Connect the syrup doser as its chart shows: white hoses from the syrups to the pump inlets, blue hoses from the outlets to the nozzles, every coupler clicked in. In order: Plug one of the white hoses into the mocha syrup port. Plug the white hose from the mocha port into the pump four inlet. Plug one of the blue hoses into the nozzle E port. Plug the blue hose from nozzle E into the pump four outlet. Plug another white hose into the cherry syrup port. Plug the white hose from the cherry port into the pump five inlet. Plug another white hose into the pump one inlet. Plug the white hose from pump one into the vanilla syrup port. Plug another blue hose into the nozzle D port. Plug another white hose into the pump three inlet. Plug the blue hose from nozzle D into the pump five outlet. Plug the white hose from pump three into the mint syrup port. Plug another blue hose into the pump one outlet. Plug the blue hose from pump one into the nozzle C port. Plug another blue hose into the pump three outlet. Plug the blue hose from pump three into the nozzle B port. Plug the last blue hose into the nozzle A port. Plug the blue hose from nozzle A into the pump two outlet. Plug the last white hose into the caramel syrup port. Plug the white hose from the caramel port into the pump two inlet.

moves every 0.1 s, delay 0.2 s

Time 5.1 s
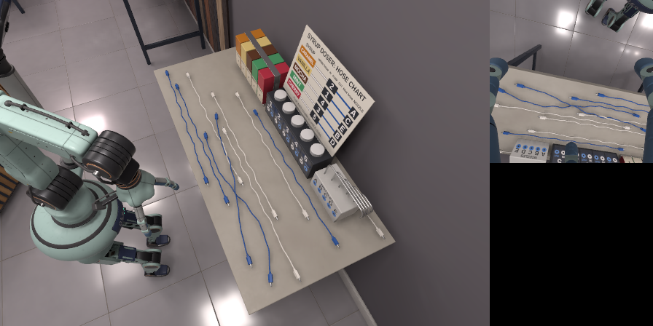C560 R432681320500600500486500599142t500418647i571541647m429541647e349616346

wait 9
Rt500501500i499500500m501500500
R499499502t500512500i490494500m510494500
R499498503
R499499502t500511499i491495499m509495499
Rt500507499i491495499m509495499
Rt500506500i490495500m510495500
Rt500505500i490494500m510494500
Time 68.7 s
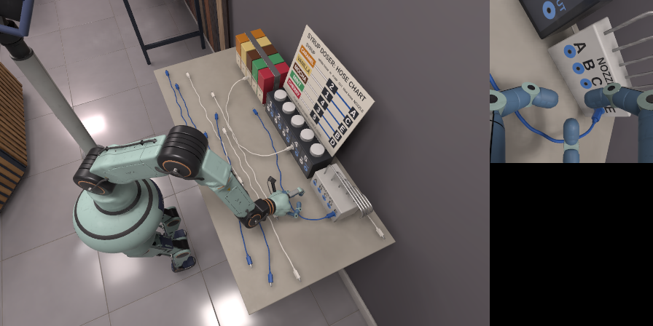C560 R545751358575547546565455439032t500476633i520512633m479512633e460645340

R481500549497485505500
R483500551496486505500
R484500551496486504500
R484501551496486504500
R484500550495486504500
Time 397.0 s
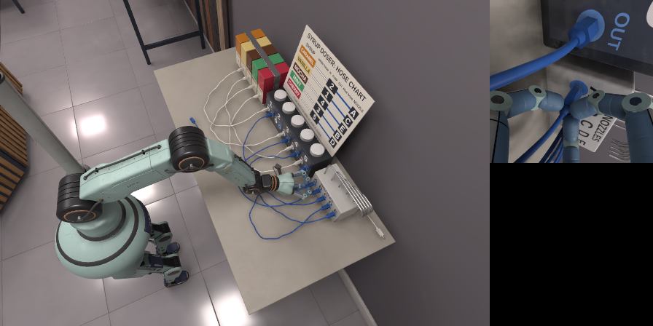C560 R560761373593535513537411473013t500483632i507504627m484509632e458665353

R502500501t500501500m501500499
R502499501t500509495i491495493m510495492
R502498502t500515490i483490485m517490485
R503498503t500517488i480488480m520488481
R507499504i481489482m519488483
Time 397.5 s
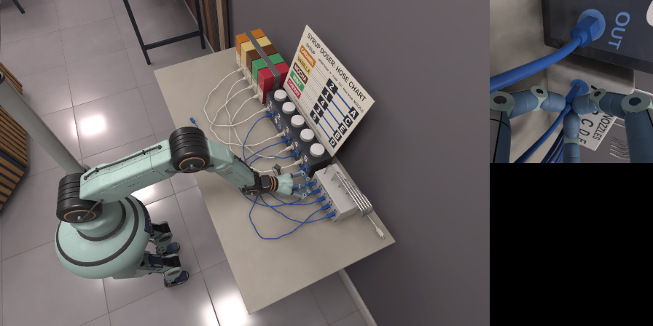C560 R560761373593534514536411472010t500484632i509505632m489507632e459665353

R510499505t500516488i482490484m519489484
R513498506t500516489i484491487m518490485
R515498507t500515490i484491487
R516497507t500516490i483491487
R516496508t500517489i482490485m520490484
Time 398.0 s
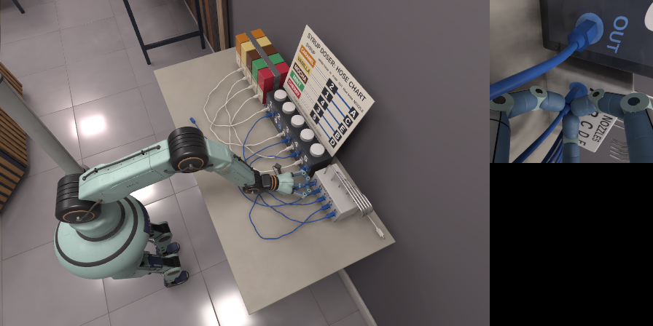C560 R560761373593535513537411472010t500483632i508504630m488506631e458666353

R516498506t500519487i481490483m521489482
R517500505t500520487i480489482m522489481
R516501504
R515501503i480489483
R510500502
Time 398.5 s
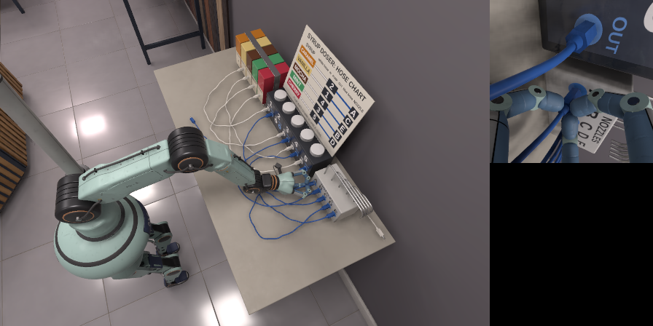C560 R561761374593535513537411473010t500483631i508503629m488505630e459666353

R505499501
R501499500
R499500499
R499500499
R500500499t500517487i482490483m520489482
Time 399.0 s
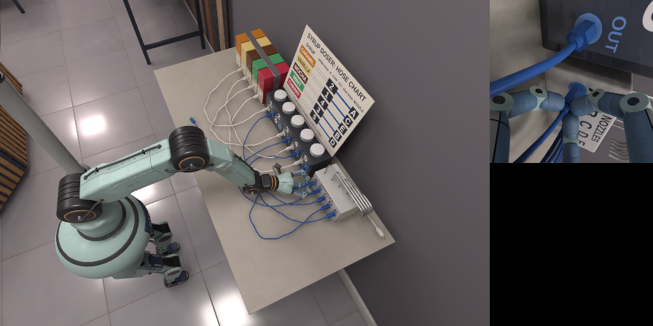C560 R560761373593534514537411473009t500484633i508504630m488506632e458665353

Rt500515489i484490486m518489484
Rt500514490i485491487m516490485
Rt500512491i487492489m515491487
R502499499t500512492i488493490m514492488
R504499499t500511492i488493491m513492489
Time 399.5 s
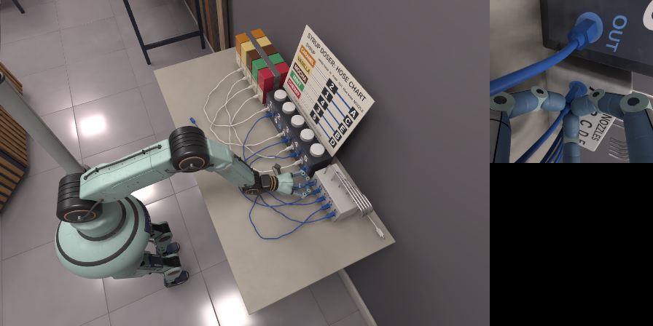C560 R560761373593534514536411473009t500484633i507504631m489506632e458665353

R507498501
R511498503
R513498505t500512492i487493491m514492488
R515498506t500515491i486492489m516492487
R515497507t500517490i484491487m519491485
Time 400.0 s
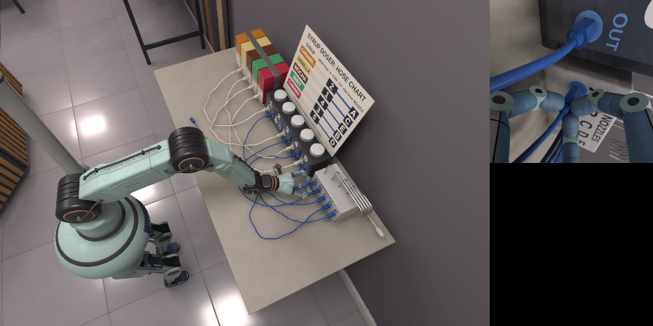C560 R561761373593534514537411473009t500483632i507504629m488506632e458665353

R512498506t500518489i482490485m520490483
R513499505t500519488i481490484m521489481
R513501504
R513501503i481489483m522488480
R512502503
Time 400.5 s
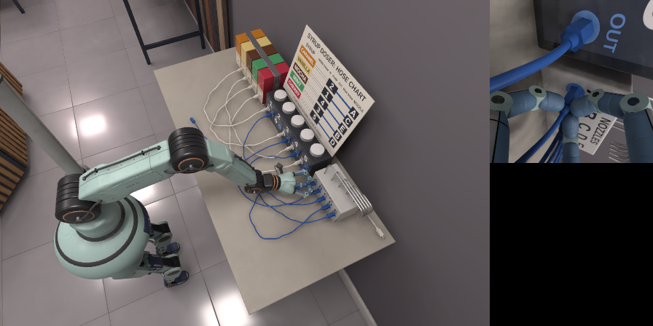C560 R562760373593535513537411473010t500483632i507504629m488506631e459666353

R506501501
R500500500
R497500498
R495500497i481489483m521488480
R495500497t500516488i483490485m519489481
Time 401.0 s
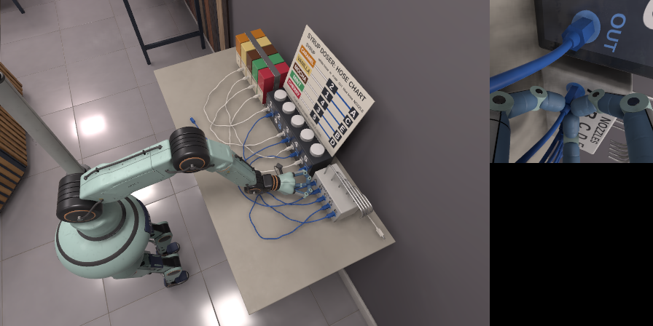C560 R561760373593534514536411473009t500484632i507504630m488507632e459665353

Rt500514489i485491488m517489483
Rt500512490i488493490m515491485
Rt500511491i490494492m513492487
Rt500508494i493496495m509494491
Rt500503498i497498498m503498497
R497499499t500499500i501500500m499500500
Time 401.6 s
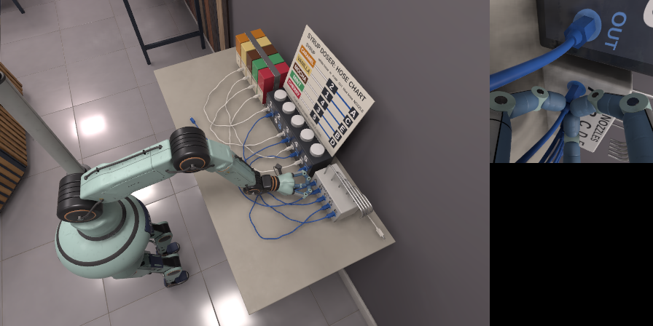C560 R561760373593533514536411472008t500484633i507504630m489507634e459665353

R494494502t500495501i504502501m496502502
R489489507t500492501i506504501m493504502
R480486512t500491500i512508502m490506500
R472486516501500500500t500494499i511507502
R463488519502497501500i509505502
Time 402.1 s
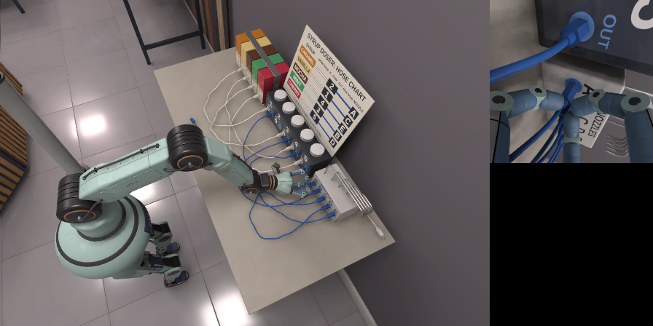C560 R558758374593534514536411472013t500481634i509505630m487508634e457662353

R457490522503494503500
R456493522505490506500t500501500
R457495521507487508500t500501500i501501501
R461497519506485508500
R465498518505483508500
